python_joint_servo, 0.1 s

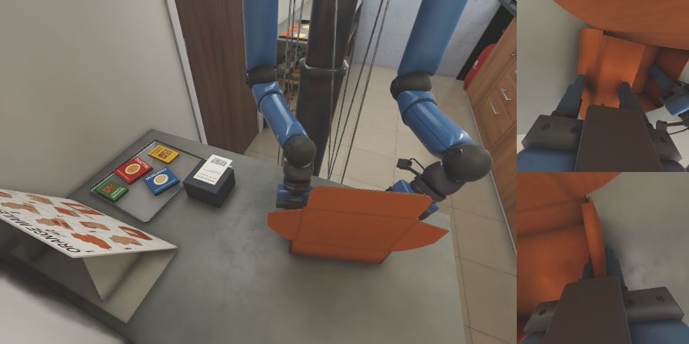R joints -20 -9 97 -11 -67 27, 450 -118 23, 41 -3 -91, -7 -100 0, 13. L joints -2 0 97 28 -90 1, 455 97 80, 9 -47 -88, -7 -88 47, 56. Torso joints 810. Base. Camera 791 -178 610, -68 -6 -73, -6 100 -2
right.servo_j([-0.356, -0.150, 1.696, -0.185, -1.162, 0.465])
right.gripper.move(0.013)
left.servo_j([-0.039, 0.004, 1.694, 0.486, -1.579, 0.023])
left.gripper.move(0.056)
torso.move(0.810)
base.move(0.000, 0.000, 0.000)

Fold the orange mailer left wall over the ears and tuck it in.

right.servo_j([-0.350, -0.148, 1.669, -0.188, -1.132, 0.467])
right.gripper.move(0.009)
left.servo_j([-0.130, -0.047, 1.753, 0.307, -1.455, 0.094])
left.gripper.move(0.028)
